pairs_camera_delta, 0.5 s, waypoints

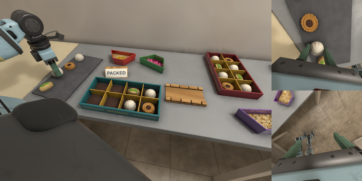R 436 135 55, 0 67 74, 81 43 -39, 110. L -372 -92 574, -1 66 75, 68 56 -48, 45. Base. Camera 406, 0 -67 -74

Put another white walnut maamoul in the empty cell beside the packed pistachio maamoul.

R: position x=+0 y=+0 z=+0 rotation rx=-0.3 ry=+0.0 rz=-0.1 | L: position x=+65 y=-18 z=-48 rotation rx=-0.4 ry=+0.1 rz=+0.0 grip=-2 | base forward=+0 left=+0 turn_left=+0.0
